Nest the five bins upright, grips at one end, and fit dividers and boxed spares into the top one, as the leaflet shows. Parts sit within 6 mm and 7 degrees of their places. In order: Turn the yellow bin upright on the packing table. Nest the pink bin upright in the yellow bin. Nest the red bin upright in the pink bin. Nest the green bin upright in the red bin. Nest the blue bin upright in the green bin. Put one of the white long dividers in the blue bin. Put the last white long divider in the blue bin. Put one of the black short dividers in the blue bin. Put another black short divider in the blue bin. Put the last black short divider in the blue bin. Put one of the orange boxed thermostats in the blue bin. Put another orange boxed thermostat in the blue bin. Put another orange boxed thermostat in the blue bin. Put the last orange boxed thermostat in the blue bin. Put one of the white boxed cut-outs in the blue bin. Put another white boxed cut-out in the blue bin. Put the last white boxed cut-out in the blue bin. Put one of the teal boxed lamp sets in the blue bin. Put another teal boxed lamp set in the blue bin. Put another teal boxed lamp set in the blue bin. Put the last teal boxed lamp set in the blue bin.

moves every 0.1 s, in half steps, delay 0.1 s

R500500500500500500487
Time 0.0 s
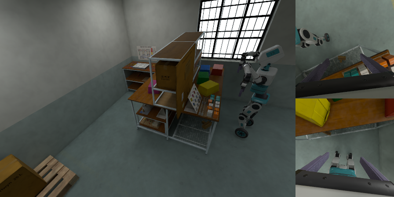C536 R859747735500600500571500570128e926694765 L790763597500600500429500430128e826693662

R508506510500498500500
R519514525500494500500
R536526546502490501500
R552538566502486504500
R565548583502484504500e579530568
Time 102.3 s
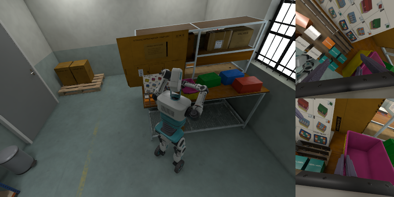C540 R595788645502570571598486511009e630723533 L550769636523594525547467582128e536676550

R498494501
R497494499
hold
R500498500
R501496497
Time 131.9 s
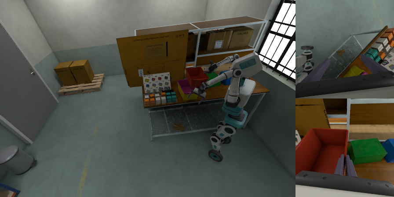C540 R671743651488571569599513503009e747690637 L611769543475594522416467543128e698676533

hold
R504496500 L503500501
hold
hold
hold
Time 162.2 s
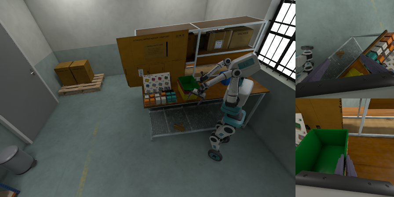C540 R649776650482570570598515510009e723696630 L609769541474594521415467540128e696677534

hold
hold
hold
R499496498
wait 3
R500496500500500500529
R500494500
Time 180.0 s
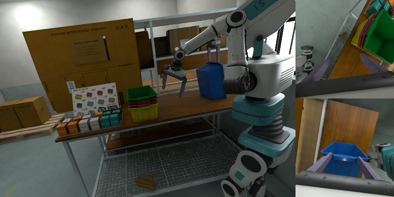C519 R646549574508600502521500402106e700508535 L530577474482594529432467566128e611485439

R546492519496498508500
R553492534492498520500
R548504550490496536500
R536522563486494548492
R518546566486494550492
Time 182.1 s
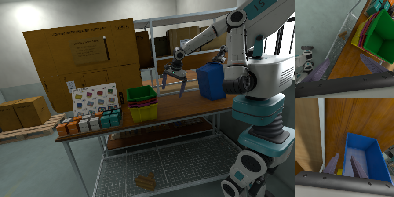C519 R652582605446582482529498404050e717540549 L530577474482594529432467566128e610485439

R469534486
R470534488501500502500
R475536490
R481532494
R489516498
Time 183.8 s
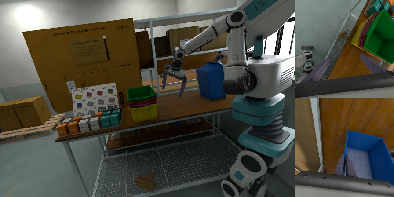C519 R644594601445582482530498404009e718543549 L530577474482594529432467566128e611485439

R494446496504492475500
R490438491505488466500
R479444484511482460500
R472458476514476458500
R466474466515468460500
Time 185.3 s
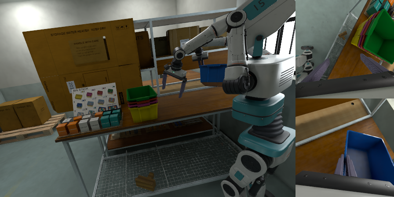C519 R619566573524591532590491458009e675511531 L530577474482594529432467566128e610485439

R460440425523456487500
R462434425522456490500
R465430423521458492500e506454447
R470432430518462496500
R477440443514470497500
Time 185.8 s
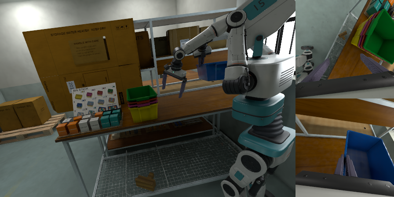C519 R608549552511578562599488498009e675498518 L530577474482594529432467566128e610485439

R485458459509478497500
R490472474506486498500
R495484487504494499500
R499496496503498497500
hold
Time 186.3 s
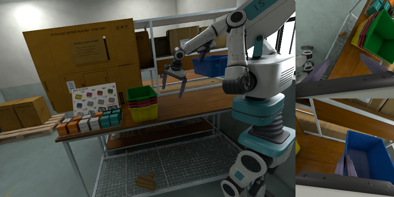C519 R603539542499572569598487515009e677493513 L530577474482594529432467566128e611485439

R500498500502500495500
R502498499
hold
B500500504
B500500512
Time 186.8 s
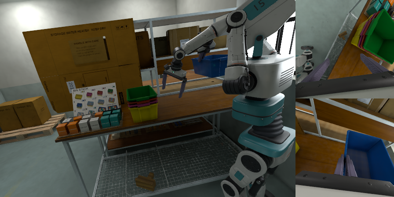C519 R603539542499571570598485516009e677493512 L530577474482594529432467566128e611485439

B500500521
B500500529
R499498498 L499500498 B500500537
R499498498 L499500498 B500500544
B500500551
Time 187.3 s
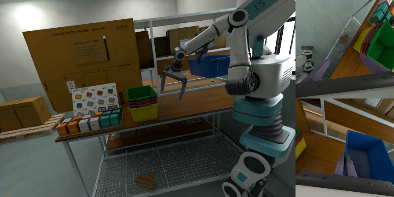C519 R593539537493571570596486524009e669493514 L527577462479594527427467559128e610485435

R499498498503498497500 L499500498 B500500557
B500500563
R501498497501500497500 L501500497 B500500568
B500500572
B500500575
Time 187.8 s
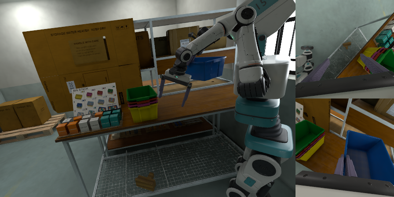C519 R571539519477571566587485546009e650493514 L524577431474594522415467541128e610485424

B500500577
B500500579
B500500580
B500500579
B500500578
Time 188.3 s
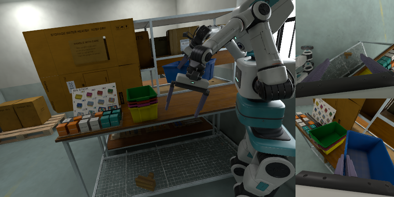C519 R548539489458571556570485570009e625493508 L530577391468594513407467513128e615484410

B500500576
B500500573
B500500568
B500500564
B500500559
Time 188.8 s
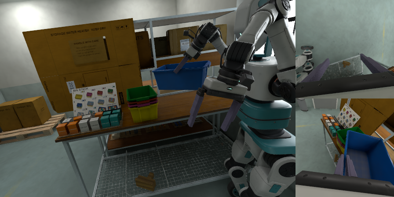C519 R536539456444571542546485587009e605493496 L547577356466594503407467486128e623484399

B500500552
B500500545
R501498502 B500500538
B500500531
R501498502 L498500501 B500500523
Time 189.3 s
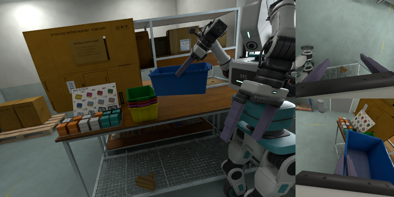C519 R534539432437571530529485595009e593493485 L563577337466594497411467468128e630484393

B500500514
R501498504 L499500503 B500500506
B503500501
B510500500
B518500500
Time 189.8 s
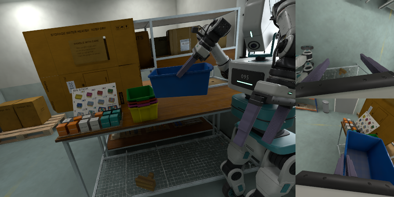C519 R534539426435571527524485596009e590493482 L568577332466594495413467464128e631485392

B525500500
B531500500
B538500501
B544500501
B550500501
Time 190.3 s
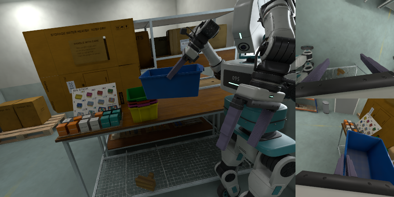C519 R519539424435571527524485596009e575493480 L553577330466594495413467464128e616485390

B555500501
B559500501
B562500501
B565500501
B567500500
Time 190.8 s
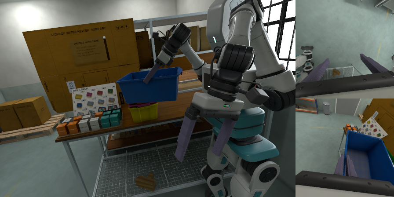C519 R488539419435571527523485596009e544493475 L522577325466594495413467464128e585485385

B569500500
B569500501
B569500501
B568500501
B567500501
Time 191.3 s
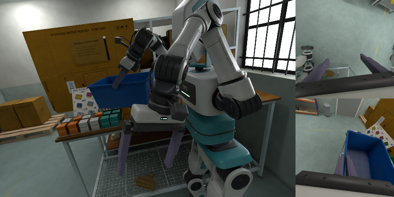C519 R450539412435571527523485596009e506493469 L484577319467594495413467463128e547485379

B564500501
B560500501
B556500501
B552500501
B547500500
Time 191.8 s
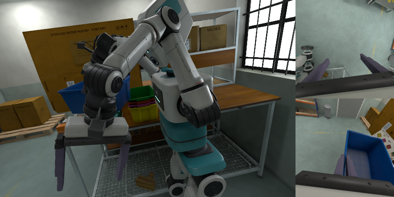C519 R415539407435571526523485596009e471493463 L450577313467594495413467463128e513485373

B541500500
B535500501
B528500501
B521500500
B513500500
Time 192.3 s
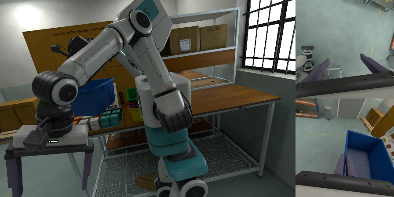C519 R393539403435571526523485596009e449493459 L428577309467594495413467463128e491485370

B506500500
B502500497
B501500490
B501500482
B502500474
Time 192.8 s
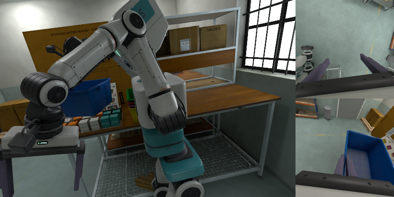C519 R390539404435571527524485596009e446493459 L424577310466594495413467464128e487485370

R499498503 L498500501 B503500465
B504500457
L499500503 B504500451
R501498504 B505500445
B505500438
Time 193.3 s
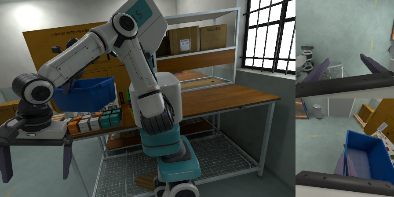C519 R388539422440571536538485591009e453493469 L408577324466594500408467477128e480485374

B505500433
B506500429
B506499425
R502498499502502499500 B506499423
R503498501 L501498502 B506500421
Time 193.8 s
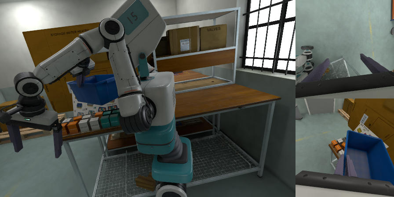C519 R393539454452571551560485578009e467493482 L386577354467594509406467502128e469485384

R502498499504500499500 B506500420
B506499421
B506499422
R503498501 B506500424
B506500426
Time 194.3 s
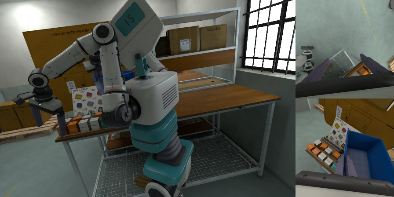C519 R409539488470571563582485556009e488493492 L372577396472594518411467531128e460485398

B506500430
B505500435
B505500441
B504499447
R499498498 L499500498 B504499453
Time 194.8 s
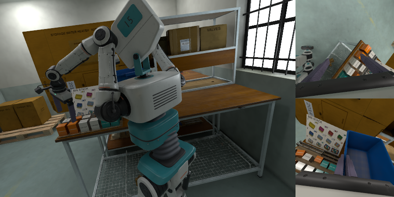C519 R431539513487571569593485532009e508493496 L371577433477594525422467553128e455485412

B503500460
L499500498 B502500468
B502500477
B502500485
R499498498 L499500498
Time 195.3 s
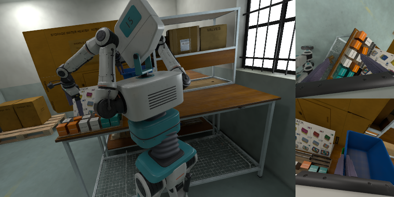C519 R445539523498571570597485519009e519493495 L374577453481594528430467564128e455485420

hold
hold
hold
R500498500
hold
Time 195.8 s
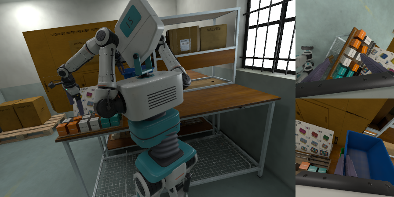C519 R445539524498571570597485518009e519493495 L374577454481594528431467564128e455485421

hold
R502518493502502499500
R502540489503504501500
R503562490503504501500
R502576493500502500500
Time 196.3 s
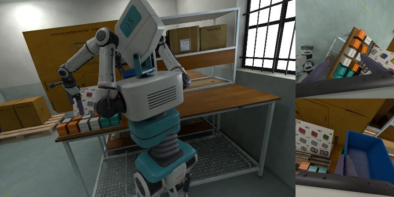C519 R445543522498570571598487516009e519494496 L374577454481594528431467564128e455485421

R502582495e488514513
R501582497e485516512
R501578497e479520512
R501572497e478520510
R501556497e481516507
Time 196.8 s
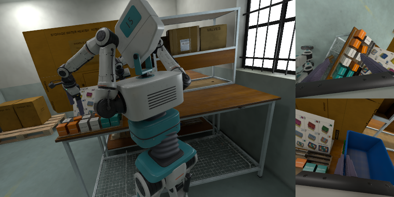C519 R446566522497570571598488515009e515498500 L374577454481594528431467564128e455485421

R501540497e485512506
R501530497e487510505
R500526496e489508504
R500516494e494504500
hold
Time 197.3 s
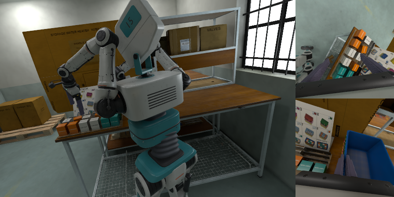C519 R446578522497570572598487516009e511502502 L374577454481594528431467564128e455485421

hold
hold
R500496496499504503529
R499494496
R499492496
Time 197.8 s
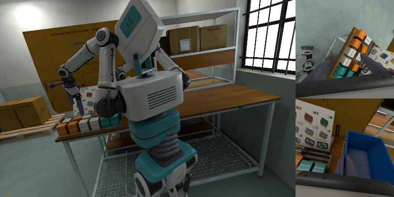C519 R446579522497570571598489516009e511502502 L374577454481594528431467564128e455485421

R499492496499502498500
R499494496
R499496498
R500482489
R503462480
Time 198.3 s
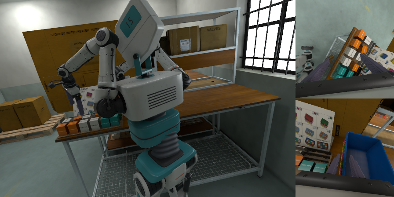C519 R445577521498570571598488515038e510502501 L374577454481594528431467564128e455485421

R509440471498500501500
R521432475494498502500
R556452507489494506500e586478524
R592478541484492508500e633494555
R609490558480490509500e661520566
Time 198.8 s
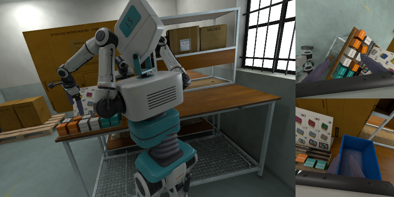C519 R454563518493574567598492519038e522496502 L374577454482594529431467564128e455485421

R612494561478490510500e673544560
R612494561478490510500e674564544
R615492562480488509500e667582526
R615492564479488508500e655596509
R613494563477490508500e630600495
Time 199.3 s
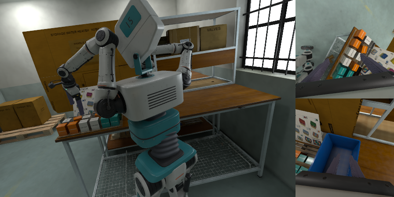C519 R486561535478584549595508530038e570510515 L374577454482594529431467564128e455485421

R604494556479492508500e601590484
R590494548483492506500e571572480
R566496535489494504500
R543498525494498502500
R519498512497500499500
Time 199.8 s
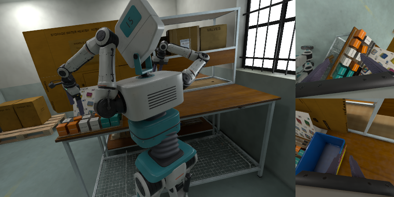C519 R510559548467589533591520536038e596533512 L374577454482594528431467564128e455485421

R506500504
hold
hold
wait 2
L499500498
L495502491497500499500
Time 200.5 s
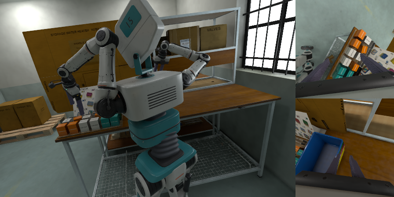C519 R511559549468589532591520535038e597535511 L374577454481594528431467564128e455485421

L488504479495502498500
L479506465490506497500e475502513
L471508449485506495500e468506523
L466508431482506492500e457508522
L463510411478508491500e448510526
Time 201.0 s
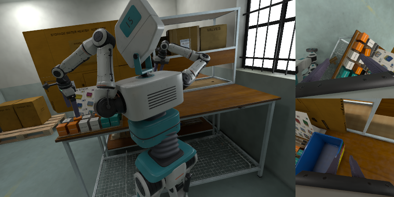C519 R511559549468589532591520535038e597535511 L370578446485596522432474569128e449485423

L462508392472508489500e443516530
L466504374467506486500e435522532
L475496356463504482500e431528534
L484484342460504478500e427534533
L498468334457502475500e427542533
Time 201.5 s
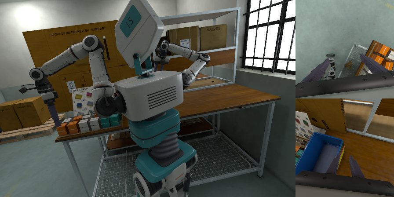C519 R511559549468589532591520535038e597535511 L360579414499600496436502576128e432490431

L514450335455498472500e427548533
L527432347455496470500e428552531
L539414362454492468500e433556527
R500500500 L549398384455488465500e436560524
L555390412458486467500e441560520
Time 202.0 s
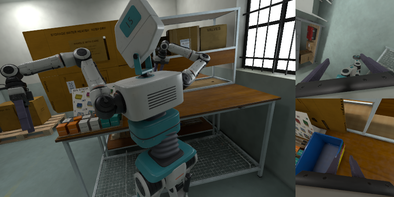C519 R511559549468589532591520535038e597535511 L365563371526587458441549564128e412502438

L554388439461484470500e449558517
L551392464464482473500e455556512
L546402485469482475500e462550508
L539418501473484480500e468544505
L531434508479486484500e476536505
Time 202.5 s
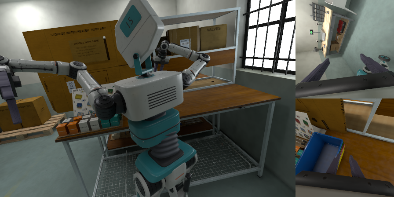C519 R511559549468589532591520535038e597535511 L379533356555558439452581534128e399517442

L521452509485488488500e480526499
L512472508491492493500e489516500
L506490504e496508501
hold
hold
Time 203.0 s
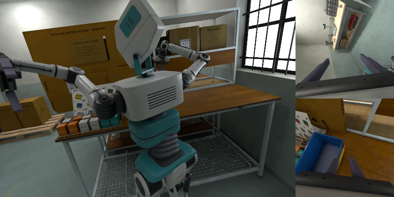C519 R511559549468589532591520535038e597534511 L384522358565545438457588519128e395523442

hold
hold
L501498497497498499500
L504498494495496498500
L510498492492492496500
L516496490489486493500e475526490
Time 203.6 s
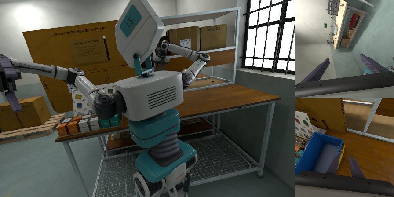C519 R511559549468589532591520535038e597534511 L385522357567542439458589516128e394524442

L520492486486482490500e467536485
L524488485483478489500e463540480
L529484487478472487500e458546473
L534480489474468486500e456554467
L538472494469466486500e456560461
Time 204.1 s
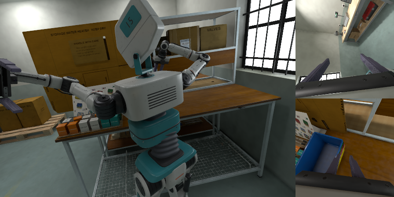C519 R511559549468589532591520535038e597534511 L392519354583525449466594492128e385533437

L541466502466462483500e454566451
L543458512461458482500e454568440
L541454523457456482500e461572434
L540452539453454483500e463568424
L535450555449452483500e470564413
